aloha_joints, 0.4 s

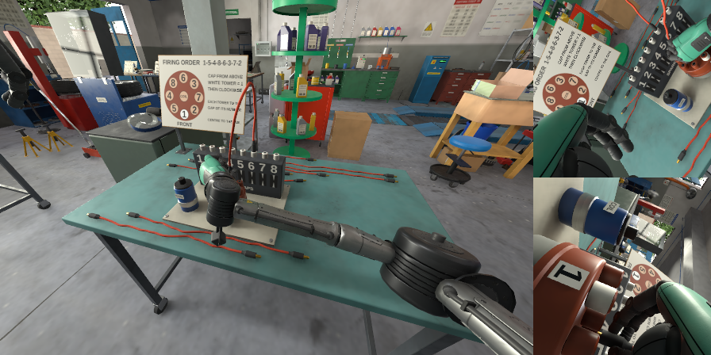R joints 77 9 -75 95 -6 -67 -5, 631 108 952, 89 -34 -30, 38 93 5, 8, tips 14 35 124, 24 58 125, 7 58 125, -9 40 60, -21 40 54. L joints 110 74 -45 100 90 -104 -12, 458 387 1181, 13 26 -96, -85 53 3, 24, tips 15 -27 124, 24 -66 125, 6 -66 125, -10 -40 66, -22 -39 59. Torso joints 173. Base. Head 0 22. Camera 189 0 1233, 82 0 -57, 0 -100 0
[1.922, 1.288, -0.789, 1.749, 1.577, -1.811, -0.211, 0.25, 0.015, -0.027, 0.124, 0.024, -0.066, 0.125, 0.006, -0.066, 0.125, -0.010, -0.040, 0.066, -0.022, -0.039, 0.059, 1.347, 0.157, -1.311, 1.653, -0.105, -1.169, -0.089, 0.09, 0.014, 0.035, 0.124, 0.024, 0.058, 0.125, 0.007, 0.058, 0.125, -0.009, 0.040, 0.060, -0.021, 0.040, 0.054, 0.173, 0.000, 0.000, 0.000, 0.001, 0.385]

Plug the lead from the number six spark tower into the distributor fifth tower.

[1.924, 1.282, -0.790, 1.742, 1.573, -1.813, -0.213, 0.25, 0.015, -0.027, 0.124, 0.024, -0.066, 0.125, 0.006, -0.066, 0.125, -0.010, -0.040, 0.066, -0.021, -0.039, 0.059, 1.309, 0.170, -1.293, 1.651, -0.103, -1.140, -0.037, 0.00, 0.020, 0.067, 0.108, 0.021, 0.041, 0.118, 0.005, 0.042, 0.117, -0.010, 0.041, 0.057, -0.021, 0.041, 0.051, 0.172, 0.000, 0.000, 0.000, 0.001, 0.385]
